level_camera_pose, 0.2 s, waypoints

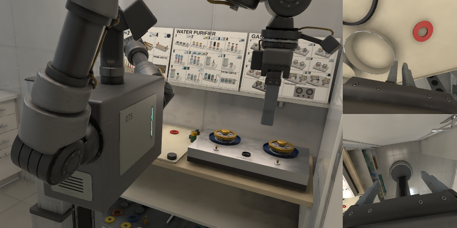R 200 152 539, 0 100 0, -34 0 -94, 110. L -162 553 1471, -15 98 -9, 46 -1 -89, 13. Base. Camera 631, 2 30 95, 100 -5 0
R550538385500600500466500406110 L460638618485598491546499411013 B500500500

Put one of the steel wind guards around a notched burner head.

L454640619485599491552500415013
